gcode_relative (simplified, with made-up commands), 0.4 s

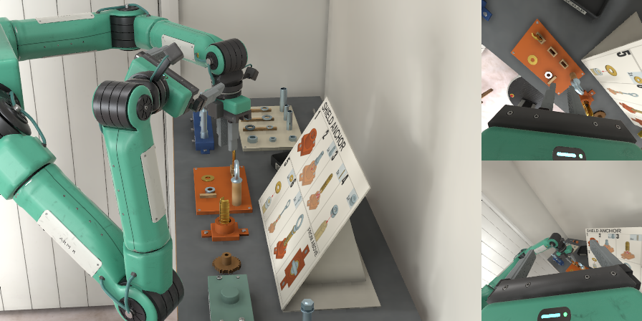R 415 -362 455, 75 65 -7, 57 -71 -42, 110. L 600 -67 150, 1 0 -100, 33 -94 1, 24. Camera -7 -1615 951, 34 82 -45, 92 -38 0

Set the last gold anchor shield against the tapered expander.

T1 G91 G1 X0.1 Y0.1 Z0.0
T2 G91 G1 X34.0 Y76.9 Z-18.3 A0.2 B0.2 C-26.7 S24.3
